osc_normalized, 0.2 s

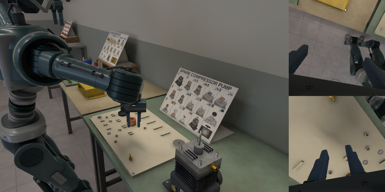R 355 -284 109, -1 0 -100, -81 58 1, 34. L 283 395 512, 0 0 -100, 0 -100 0, 110. Base. Camera -95 -960 605, 55 73 -40, 80 -60 0

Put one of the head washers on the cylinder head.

[-0.003, 0.273, -0.112, 0.000, 0.000, 0.000, 0.38, 0.000, 0.000, 0.000, 0.000, 0.000, 0.000, -1.00, 0.000, 0.000, 0.000]
